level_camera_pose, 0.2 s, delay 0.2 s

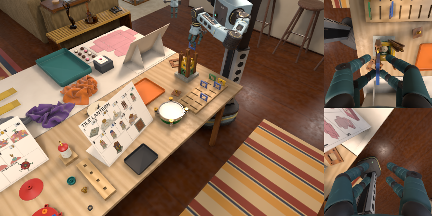R 96 883 1951, 0 100 0, 5 1 100, 36, tips 19 -26 131, 19 26 131, -19 26 131, -19 -25 131. L 225 874 1475, 0 100 -1, -72 0 -70, 31, tips 19 24 131, 19 -23 131, -19 -9 128, -19 9 127. Base. Camera 1157, -1 72 69, 100 1 0
R524721738500600500505501600036t500500500i500500500m500500500r500500500 L556719619500600499428500430031t500500500i500500500m500500500r500500500 B500500500

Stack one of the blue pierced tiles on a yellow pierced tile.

R524721738499600500505501600036m500499500 L557719619500600499428500430031t500501500m500515492r500485492
